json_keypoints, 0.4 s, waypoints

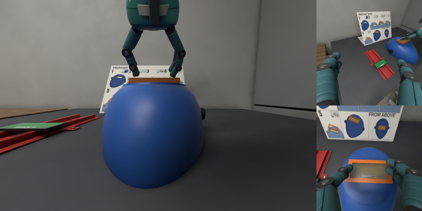R 458 -52 153, 68 -11 -72, -11 -99 5, 77, tips 0 -48 147, 12 46 147, -12 46 147. L 417 403 264, 65 -62 -45, -68 -73 2, 126, tips 0 75 145, 12 -74 147, -12 -74 147. Base. Head -10 5. Camera 185 -16 87, 98 -17 -9, -17 -99 0
{"right": {"points": [376.0, -39.1, 239.8, 463.1, -4.4, 150.6, 452.6, -100.5, 155.5], "thumb": [0.0, -47.6, 146.6], "index": [11.5, 46.4, 147.1], "middle": [-11.5, 46.2, 147.0]}, "left": {"points": [339.0, 476.5, 318.3, 366.8, 349.2, 265.8, 466.4, 456.0, 262.6], "thumb": [0.0, 75.2, 145.4], "index": [11.5, -74.1, 146.5], "middle": [-11.5, -74.1, 146.5]}, "base": [0.0, 0.0, 0.000], "head": [-0.169, 0.091]}

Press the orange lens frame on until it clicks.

{"right": {"points": [376.1, -37.4, 224.9, 462.6, 1.8, 133.6, 451.6, -106.1, 141.6], "thumb": [0.0, -53.6, 145.8], "index": [11.5, 52.2, 147.1], "middle": [-11.5, 52.5, 146.9]}, "base": [-0.1, 0.1, 0.000], "head": [-0.167, 0.091]}
